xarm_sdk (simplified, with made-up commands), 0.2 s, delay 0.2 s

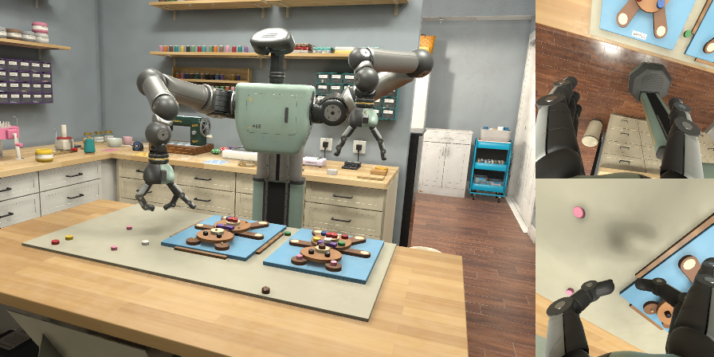R 628 -236 950, 0 1 -100, -65 76 0, 26, tips 0 -23 129, 23 102 129, 0 21 131, -23 100 131. L 373 351 1133, 0 0 -100, 0 -100 0, 126, tips 0 76 145, 23 -74 147, 0 -74 147, -23 -74 147. Base. Camera 1864 349 1324, -96 -20 -19, -21 98 4
right.set_servo_cartesian([628.3, -235.8, 950.0, 179.9, 0.4, -139.1])
right.set_gripper_position(178)
right.move_thumb(0.0, -22.9, 128.7)
right.move_index(23.0, 102.3, 129.5)
right.move_middle(0.0, 21.3, 130.8)
right.move_ring(-23.0, 100.4, 131.2)
left.set_servo_cartesian([372.7, 351.1, 1133.2, 179.9, 0.1, 0.0])
left.set_gripper_position(850)
left.move_thumb(0.0, 75.7, 144.9)
left.move_index(23.0, -74.0, 146.6)
left.move_middle(0.0, -74.0, 146.6)
left.move_ring(-23.0, -74.0, 146.6)
base.move(0.0, 0.0, 0.0)

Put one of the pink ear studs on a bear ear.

right.set_servo_cartesian([606.6, -331.7, 934.9, 180.0, 0.5, -136.1])
right.move_thumb(0.0, -22.8, 128.8)
right.move_index(23.0, 102.5, 129.3)
right.move_middle(0.0, 21.0, 130.8)
right.move_ring(-23.0, 103.3, 128.4)
left.set_servo_cartesian([372.6, 350.5, 1133.3, 180.0, 0.1, 0.0])
base.move(0.0, -0.1, 0.0)
